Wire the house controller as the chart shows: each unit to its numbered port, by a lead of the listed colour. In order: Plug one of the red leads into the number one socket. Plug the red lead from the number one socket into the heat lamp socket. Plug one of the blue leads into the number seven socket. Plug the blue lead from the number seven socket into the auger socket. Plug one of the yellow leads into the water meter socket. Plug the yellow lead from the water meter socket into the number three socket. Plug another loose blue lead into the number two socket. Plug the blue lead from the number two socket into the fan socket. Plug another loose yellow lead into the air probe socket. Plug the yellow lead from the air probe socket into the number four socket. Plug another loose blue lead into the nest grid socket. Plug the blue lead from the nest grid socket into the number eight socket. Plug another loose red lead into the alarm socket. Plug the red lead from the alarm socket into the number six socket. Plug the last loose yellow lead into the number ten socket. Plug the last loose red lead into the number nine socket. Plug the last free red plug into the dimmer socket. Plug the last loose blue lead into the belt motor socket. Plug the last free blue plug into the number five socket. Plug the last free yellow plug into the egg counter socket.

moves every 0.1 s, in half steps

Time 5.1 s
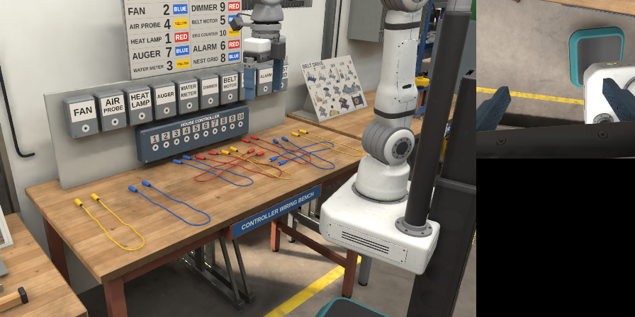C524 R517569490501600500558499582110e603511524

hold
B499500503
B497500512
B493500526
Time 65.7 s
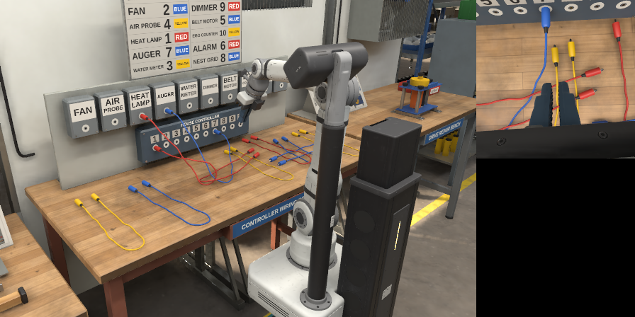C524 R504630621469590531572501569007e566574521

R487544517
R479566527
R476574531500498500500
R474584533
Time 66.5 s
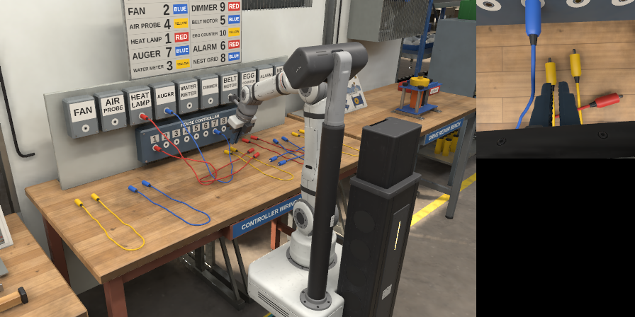C524 R495658632471591530571500570007e557574538

R480536505
R486518501
hold
hold
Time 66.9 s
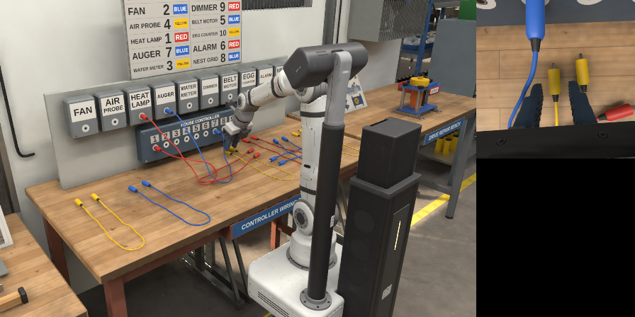C524 R493662632470591530571500570030e555574541

hold
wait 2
R498508500
R494514502500502502500
R492524506
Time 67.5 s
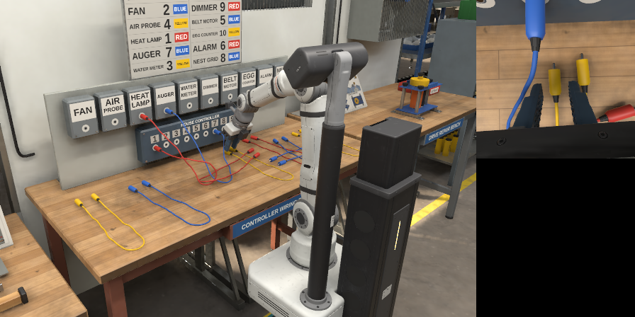C524 R492664633470590531572500570030e554574541

R490526509
R492524508
R494518506
R498510504
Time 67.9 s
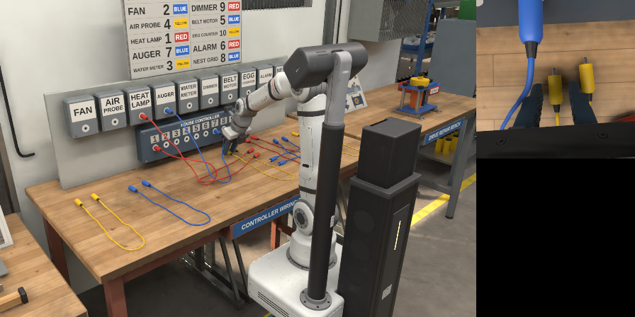C524 R491668634470590531572500569030e552575545

R498504502
hold
hold
R500500500502500500470
hold
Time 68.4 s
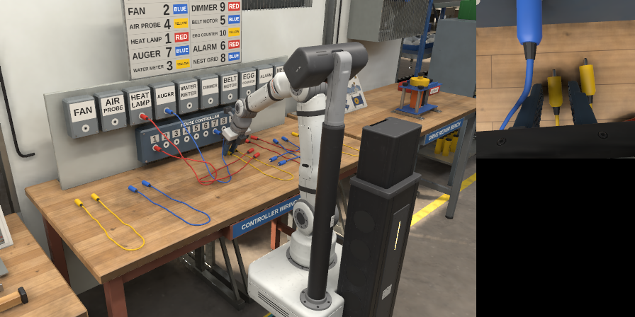C524 R490669634470590531572500569025e552575545

hold
hold
hold
hold
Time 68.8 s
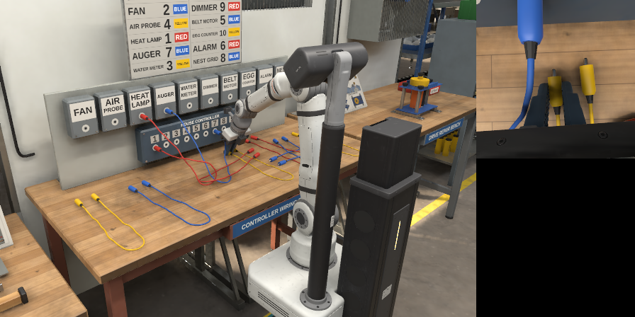C524 R490669634470590531572500569014e552575545

R506488496
R515468485
R525444475
R532428466498500498500
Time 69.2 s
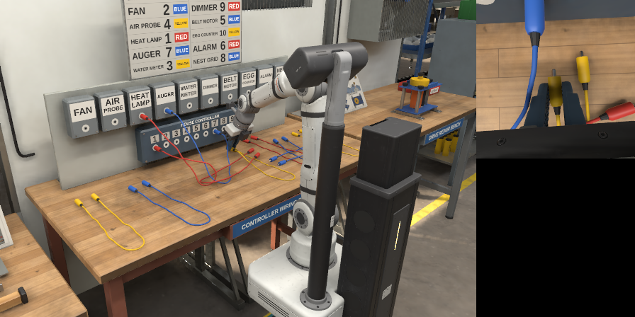C524 R494661631470590532572500569014e555574540

R534416462
R536406462500502498500
R532402460500502500500
R522400463500502500500
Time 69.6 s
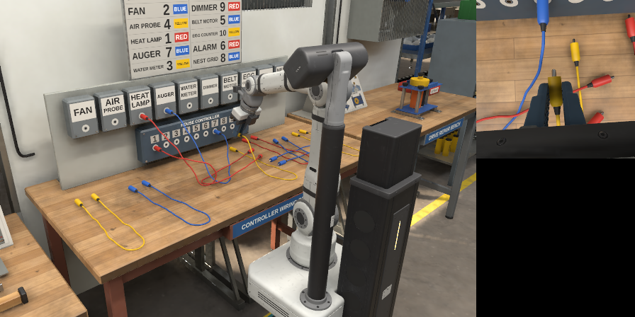C524 R500643623470590532573500569014e563573527

R494406464500502500500
R456416468500504500500
R422434474
R403452481498502500500
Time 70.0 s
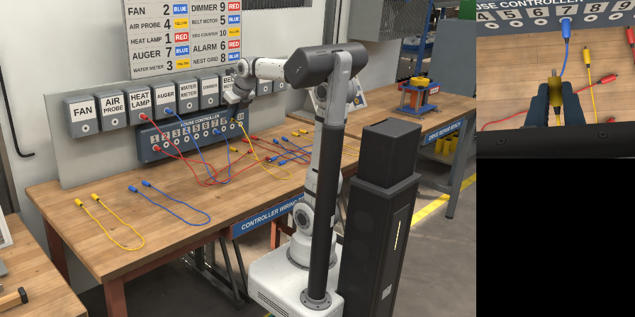C524 R491627617472590533574499567014e565573524

R397462486
R397464488500502502500
R405468491
R416474499
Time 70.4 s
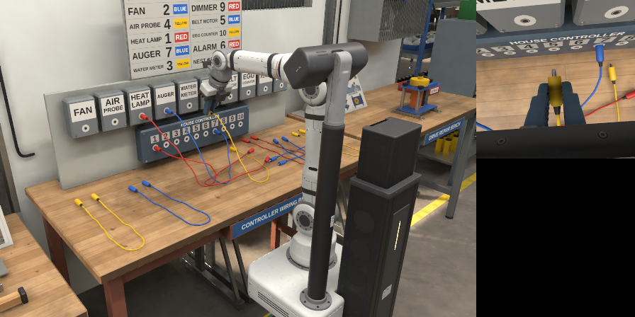C524 R471620615472590533575499566014e558573533

R432482508500500500500
R451488517
R471494516
R487498511
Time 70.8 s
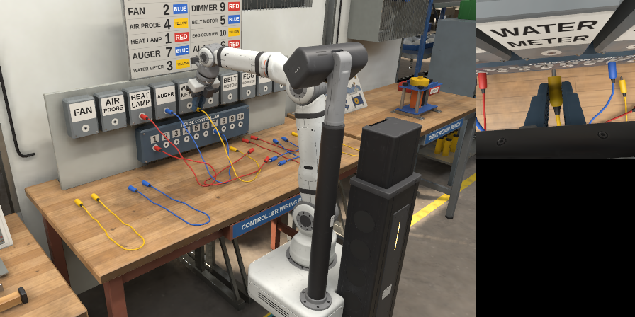C524 R462618618472590533575499566014e550574539

hold
hold
R502500500
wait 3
R496498502
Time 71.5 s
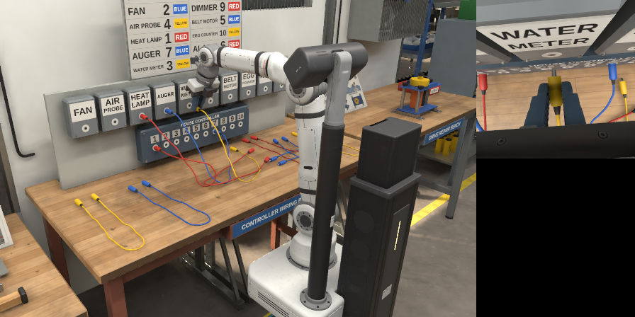C524 R462618618472590533575499566014e549575539

R494496506
R492496508
R494496508
R492498508
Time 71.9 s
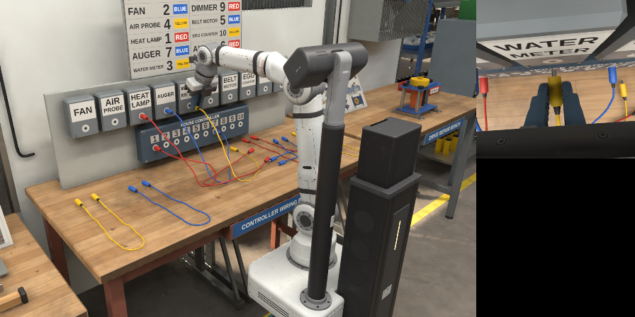C524 R460617620472590533575499566014e548575541

R492498508
R492500508
R492500508
R493500510
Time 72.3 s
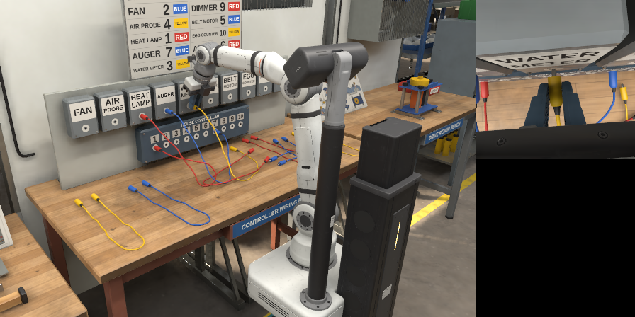C524 R459617621472590533575499566014e546575542

R493500510
R493500510
R491500511
R491500513
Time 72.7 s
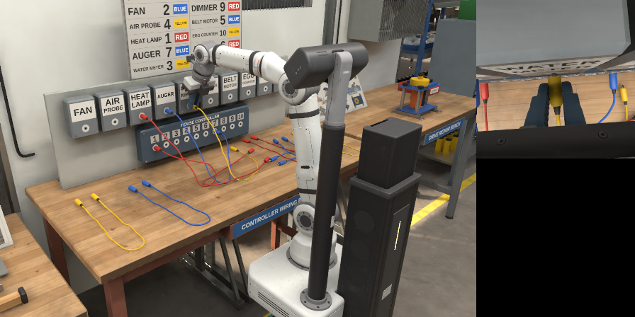C524 R458617622473591532575499566014e544576544

R491500513
hold
hold
hold
R500500502
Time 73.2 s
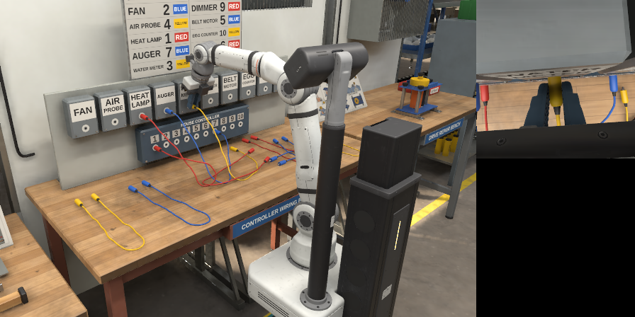C524 R458617623473591532575499566014e544576544

R504500498
hold
hold
R502498500500500500500
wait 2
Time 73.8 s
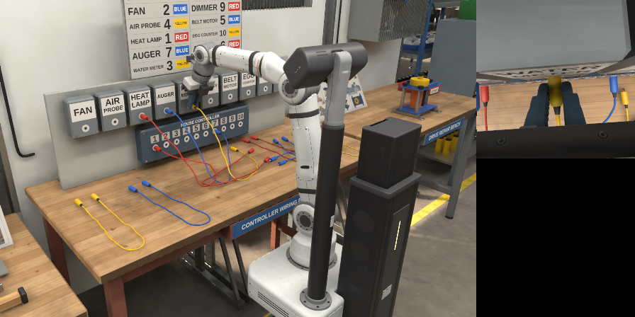C524 R458617623472590533575499566014e545576543

hold
R500500500
hold
hold
hold
R500500500500500500516
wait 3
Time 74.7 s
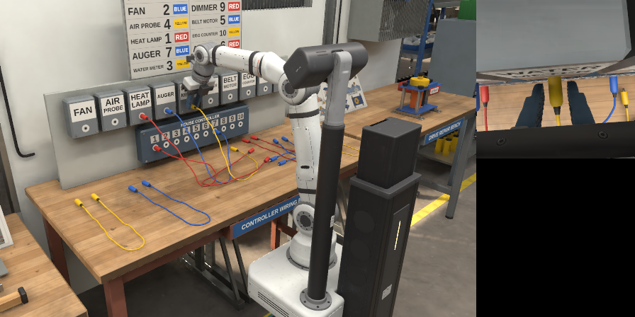C524 R458617623472590533575499566030e545576543

hold
R512488491
R527472480498502500478
R553468475498500500500
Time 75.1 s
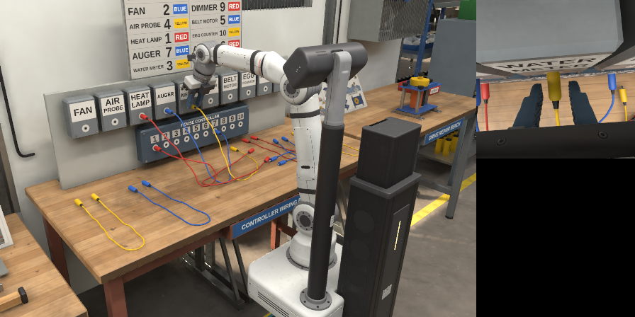C524 R460615621472590533575499566030e547575542

R575484484500498502500
R594508497502496504500
R603526506506496506500
R603540514506496506500
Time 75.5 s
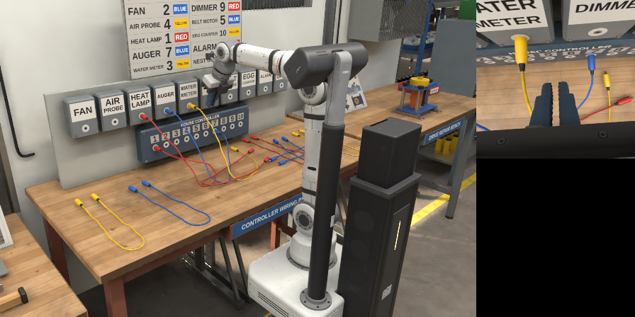C524 R477615620468589534574500568007e558573532

R601544516506496506500
R601544518506496504500
R601544518506496504500
R595542517506496504500
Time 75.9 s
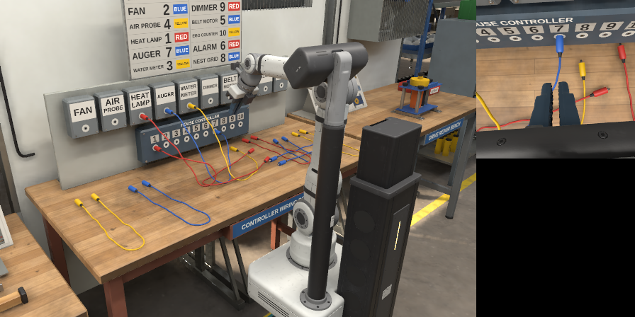C524 R497624623464586536571501570007e566574522

R585538517504498504500
R571532514504498504500
R559526511
R538516506502498500500
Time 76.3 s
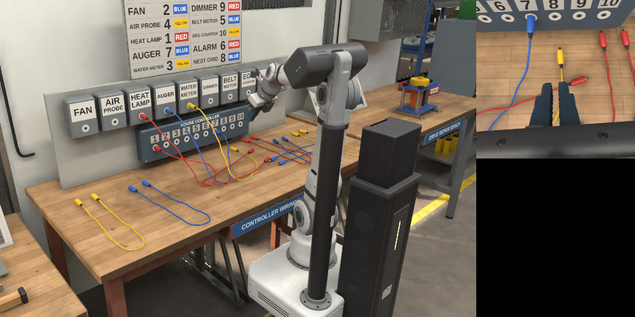C524 R512631626460583538570501571007e566574516

hold
hold
hold
R498504502500500500523
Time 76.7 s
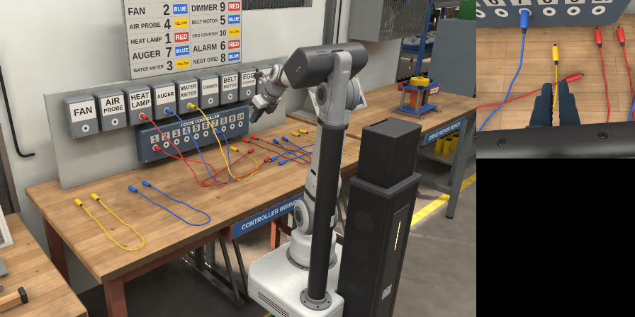C524 R514632626460583538570500572007e566574516

R491520511
R481540519
R470558530
R464570534
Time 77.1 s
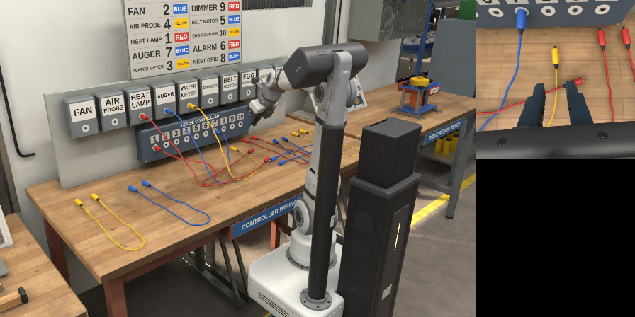C524 R511639630460583538570501572029e564574521

R460580540
R458584540502502500500
R460578538
R466570532
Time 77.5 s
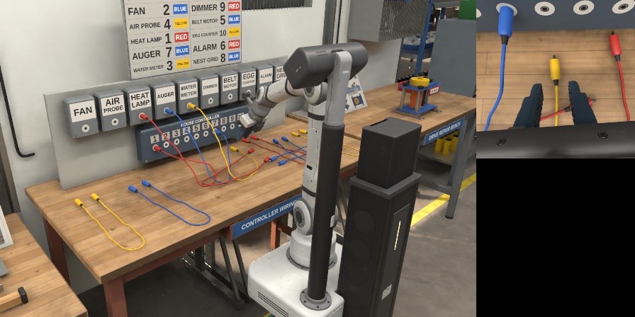C524 R503655637461583539570500571030e559573534

R473556528
R479546521
R483534517
R485528515
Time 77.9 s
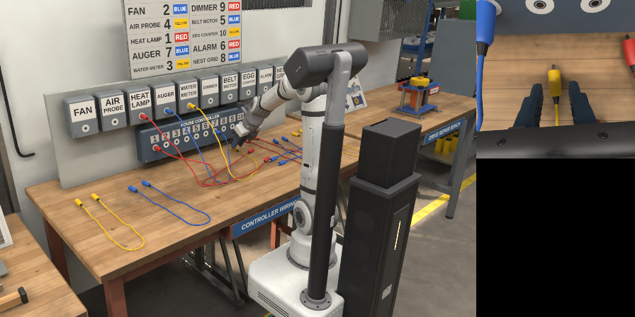C524 R498665642461583539570500571030e555575543

R489522511
R492518508
R496510504
R498502502
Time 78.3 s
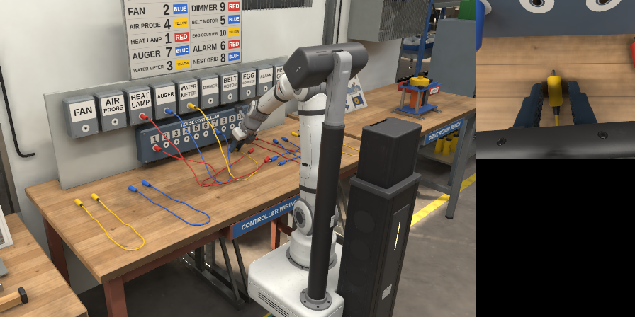C524 R496669644461583539570500571030e554575547

hold
hold
R500500500500500500470
hold
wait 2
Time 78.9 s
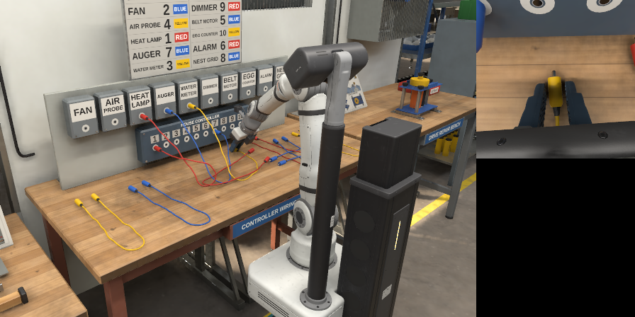C524 R496669644461583539570500571017e553575547

hold
hold
R506490494
R517472483
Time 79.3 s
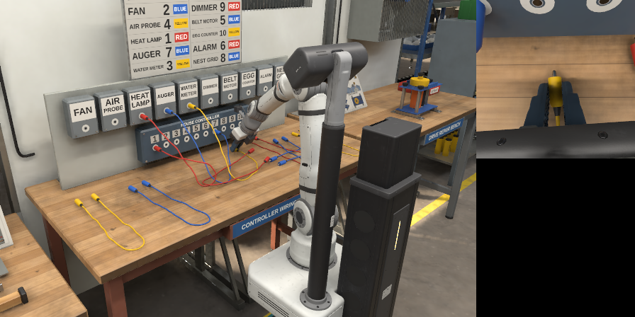C524 R497669644461583539570500571014e554575546

R530448470
R540432462498500500500
R544422456
R547414453
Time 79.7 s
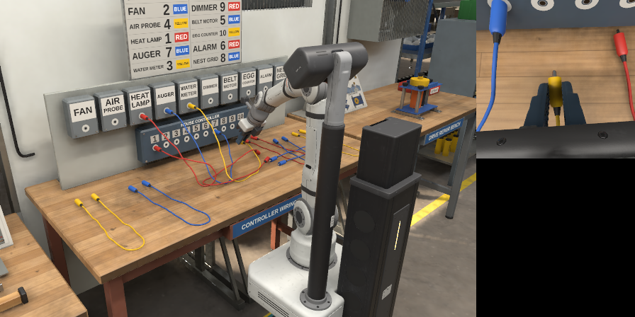C524 R504656637460583538570501571014e560573534

R543408452500502500500
R539406450500504500500
R517412445498504498500
R484424437496504494500
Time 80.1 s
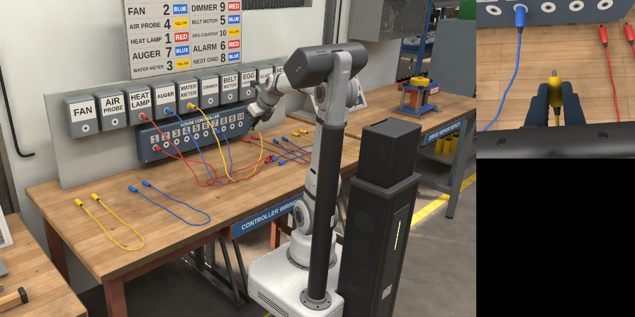C524 R511638627461583539572501570014e566574518

R448446433494504492500
R422466432494502494500
R410480435496502498500
R404486437500502502500
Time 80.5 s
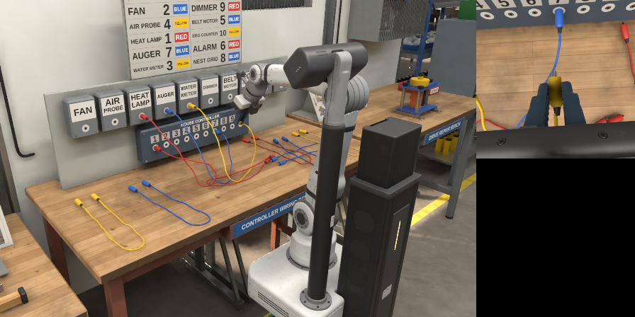C524 R498630613466586537573499568014e571575515

R404488437502502506500
R402488437504500508500
R403492441504500506500
R401496443502502504500
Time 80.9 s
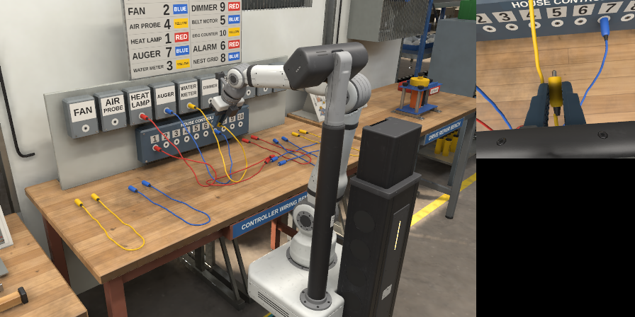C524 R479627601464584541574499567014e573574520

R400514459
R403536483500500502500
R415560513
R432574534
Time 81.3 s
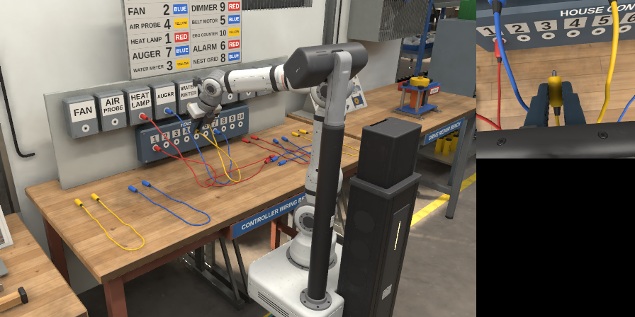C524 R460633597464584542575499566014e563573528

R448576545
R460568544
R470556538
R476542529
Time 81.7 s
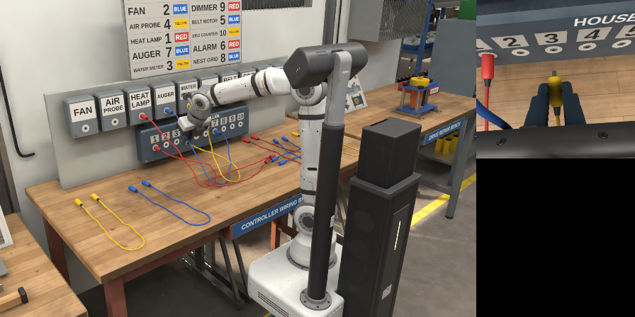C524 R452647605464584541575500566014e551574535

R485528519
R492514508
hold
hold
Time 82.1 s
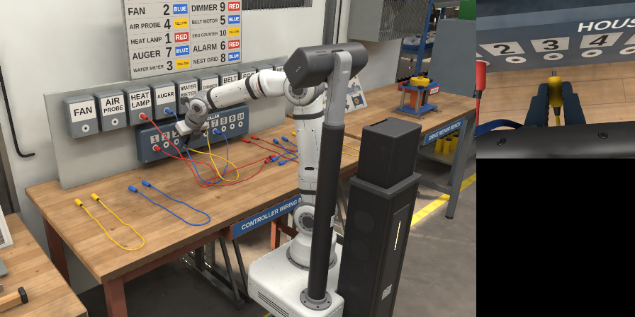C524 R449650607464583542575500566014e547575537

hold
R500498502
R498498504
R496498508
R494496508
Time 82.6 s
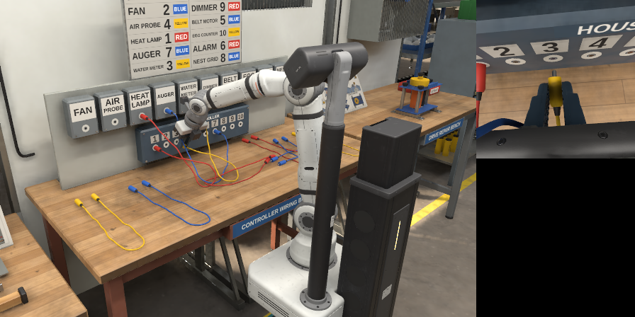C524 R449650608464583541575500566014e547575538

R492496508
R492496508
R493500510
R493500510
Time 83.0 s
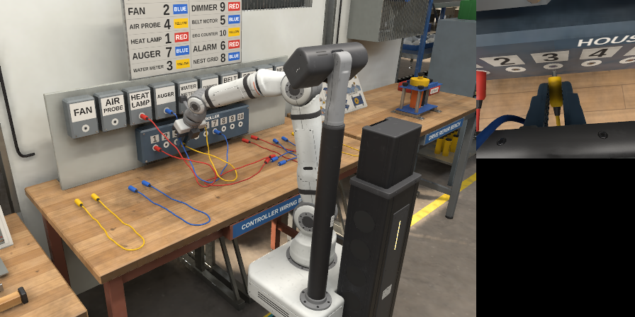C524 R448650610464583541575500566014e545575539

R491500511
R490498509
R493500512
R493500512
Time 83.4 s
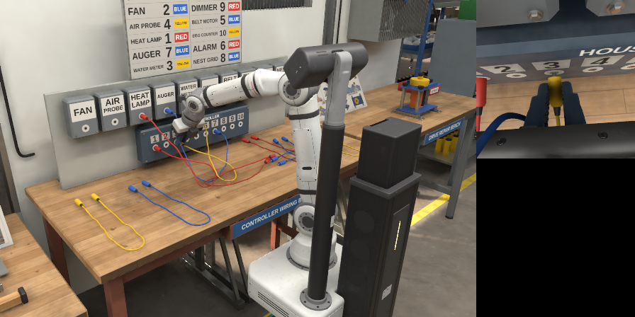C524 R446650611464584541575500566014e544576540

R491500513
R489500515
R489500515
hold
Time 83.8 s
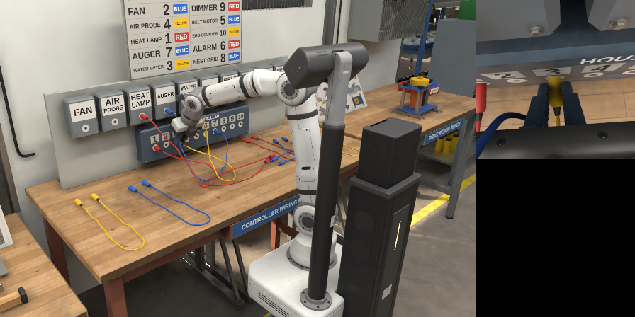C524 R445650612464584541575500566014e542576541

hold
R498500504
R502500500
hold
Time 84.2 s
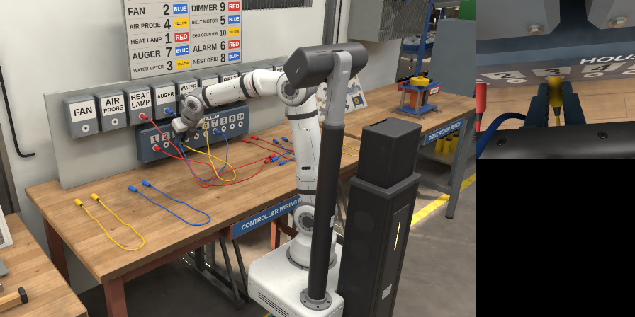C524 R445650612463583541575500566014e543576541

hold
R502500500500500500515
hold
hold
hold
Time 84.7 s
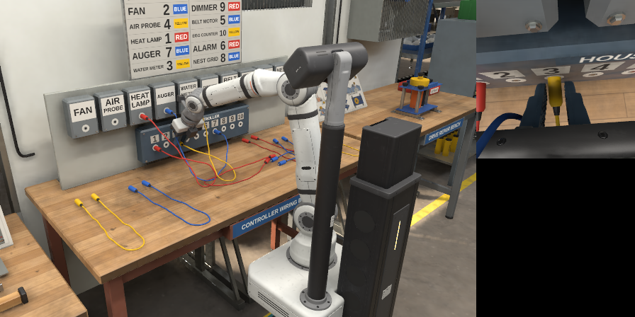C524 R446650612463583541575500566025e543576541

hold
hold
R502496498
R513482485
R526466470
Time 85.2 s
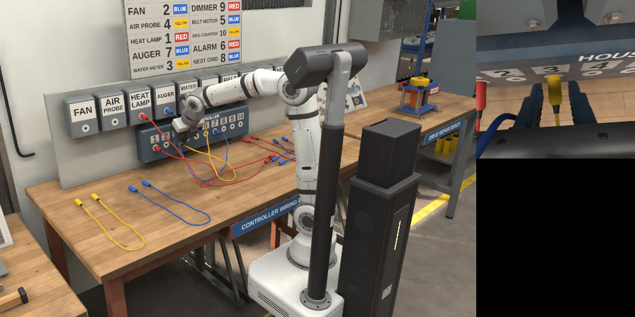C524 R446649611463583541575500566029e544575540

R540450454
R547442445
R553434439
R552432433
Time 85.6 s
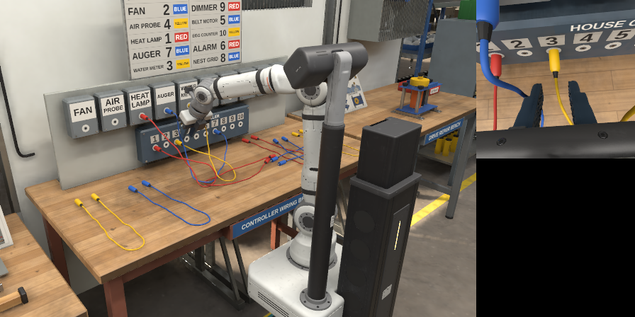C524 R455637601463583542575500566029e557573532

R540440422500500498500
R523454409
R492480400502496502500
R468506400504492504500
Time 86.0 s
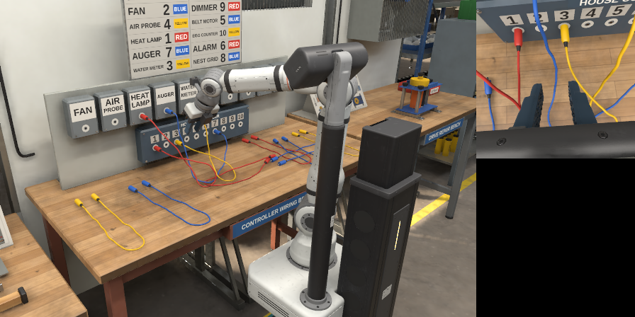C524 R460628584463583542574499567029e569574526

R449526405504490506500
R439536411504490506500
R435540415504490506500
R433544418504490506500
